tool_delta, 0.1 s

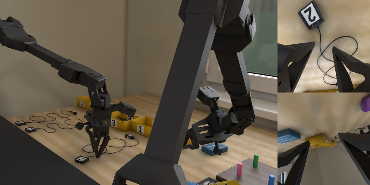R 164 334 816, -43 65 63, -83 -3 -55, 66. L -110 377 847, 1 100 1, -32 0 95, 40. Camera 1190, 1 23 97, 100 -3 0

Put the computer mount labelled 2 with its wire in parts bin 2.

R500500500 L500499500500500500482
